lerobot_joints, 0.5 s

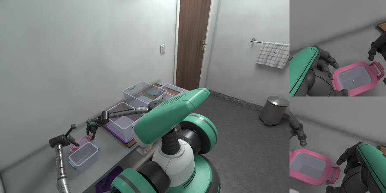R joints 96 10 -93 61 67 -45 69, 691 85 61, 0 42 -91, 100 0 0, 33, tips 15 14 124, 15 80 125, 6 44 74, -10 41 65, -22 39 59. L joints 66 35 -39 75 60 -65 31, 693 185 81, 0 -43 -90, -100 -2 0, 31, tips 13 -15 124, 14 -80 125, 6 -43 74, -10 -41 66, -21 -39 60. Torso joints 194. Base. Camera -167 347 866, 61 -58 -54, -71 -70 -6
{"right_j1.pos": 96.2, "right_j2.pos": 10.3, "right_j3.pos": -92.5, "right_j4.pos": 60.7, "right_j5.pos": 66.5, "right_j6.pos": -45.3, "right_j7.pos": 68.8, "right_grip.pos": 34, "right_thumb_x.pos": 15.2, "right_thumb_y.pos": 13.9, "right_thumb_z.pos": 124.3, "right_index_x.pos": 14.7, "right_index_y.pos": 79.5, "right_index_z.pos": 125.3, "right_middle_x.pos": 6.1, "right_middle_y.pos": 43.6, "right_middle_z.pos": 74.1, "right_ring_x.pos": -9.5, "right_ring_y.pos": 40.8, "right_ring_z.pos": 65.5, "right_little_x.pos": -21.6, "right_little_y.pos": 39.2, "right_little_z.pos": 59.3, "left_j1.pos": 66.5, "left_j2.pos": 35.2, "left_j3.pos": -38.6, "left_j4.pos": 75.3, "left_j5.pos": 59.7, "left_j6.pos": -64.8, "left_j7.pos": 30.6, "left_grip.pos": 33, "left_thumb_x.pos": 12.5, "left_thumb_y.pos": -15.4, "left_thumb_z.pos": 124.3, "left_index_x.pos": 14.5, "left_index_y.pos": -80.0, "left_index_z.pos": 125.1, "left_middle_x.pos": 6.1, "left_middle_y.pos": -43.5, "left_middle_z.pos": 73.8, "left_ring_x.pos": -9.7, "left_ring_y.pos": -40.6, "left_ring_z.pos": 66.2, "left_little_x.pos": -21.3, "left_little_y.pos": -39.1, "left_little_z.pos": 59.8, "t1.pos": 193.6, "forward.pos": 0.0, "left.pos": 0.0, "turn_left.pos": 0.0}

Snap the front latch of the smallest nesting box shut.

{"right_j1.pos": 96.4, "right_j2.pos": 12.6, "right_j3.pos": -92.0, "right_j4.pos": 62.7, "right_j5.pos": 66.9, "right_j6.pos": -45.7, "right_j7.pos": 68.1, "right_grip.pos": 34, "right_thumb_x.pos": 15.3, "right_thumb_y.pos": 13.8, "right_thumb_z.pos": 124.4, "right_index_x.pos": 14.7, "right_index_y.pos": 79.7, "right_index_z.pos": 125.3, "right_middle_x.pos": 6.1, "right_middle_y.pos": 43.7, "right_middle_z.pos": 73.6, "right_ring_x.pos": -9.5, "right_ring_y.pos": 40.0, "right_ring_z.pos": 65.6, "right_little_x.pos": -21.5, "right_little_y.pos": 39.3, "right_little_z.pos": 59.3, "left_j1.pos": 64.5, "left_j2.pos": 38.2, "left_j3.pos": -35.9, "left_j4.pos": 72.3, "left_j5.pos": 63.7, "left_j6.pos": -63.5, "left_j7.pos": 23.7, "left_grip.pos": 34, "left_thumb_x.pos": 15.2, "left_thumb_y.pos": -13.6, "left_thumb_z.pos": 124.3, "left_index_x.pos": 14.4, "left_index_y.pos": -79.8, "left_index_z.pos": 125.1, "left_middle_x.pos": 6.1, "left_middle_y.pos": -43.6, "left_middle_z.pos": 73.6, "left_ring_x.pos": -9.8, "left_ring_y.pos": -40.6, "left_ring_z.pos": 66.2, "left_little_x.pos": -21.1, "left_little_y.pos": -39.1, "left_little_z.pos": 59.9, "t1.pos": 193.7, "forward.pos": 0.0, "left.pos": 0.0, "turn_left.pos": 0.0}
